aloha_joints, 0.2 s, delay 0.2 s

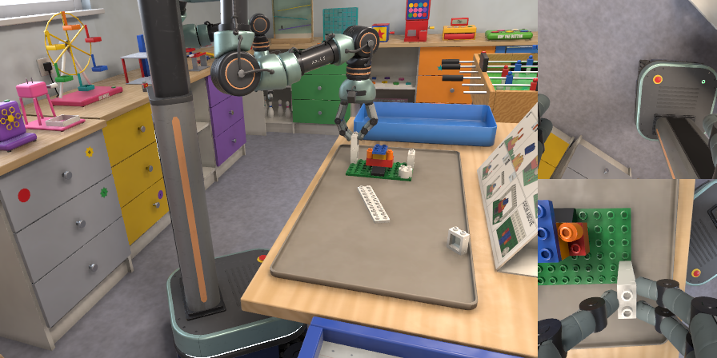R joints -15 9 117 10 -103 -140, 327 -264 850, -2 2 -100, -81 58 3, 10, tips 0 -14 144, 12 13 146, -12 12 146. L joints -33 19 131 16 -96 102, 241 281 863, 0 0 -100, 0 -100 0, 126, tips 0 75 145, 12 -74 147, -12 -74 147. Torso joints 811. Base. Camera -180 -1224 1222, 24 88 -42, 95 -29 -6
[-0.578, 0.326, 2.293, 0.274, -1.682, 1.786, 1.00, 0.000, 0.075, 0.145, 0.012, -0.074, 0.147, -0.012, -0.074, 0.147, -0.257, 0.157, 2.044, 0.178, -1.803, -2.440, 0.08, 0.000, -0.014, 0.144, 0.012, 0.013, 0.146, -0.012, 0.012, 0.146, 0.811, 0.000, 0.000, 0.000]

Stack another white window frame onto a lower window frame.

[-0.577, 0.326, 2.295, 0.275, -1.685, 1.787, 1.00, 0.000, 0.075, 0.145, 0.012, -0.074, 0.147, -0.012, -0.074, 0.147, -0.256, 0.151, 2.042, 0.173, -1.807, -2.443, 0.07, 0.000, -0.015, 0.144, 0.012, 0.013, 0.146, -0.012, 0.012, 0.146, 0.810, 0.000, 0.000, 0.000]
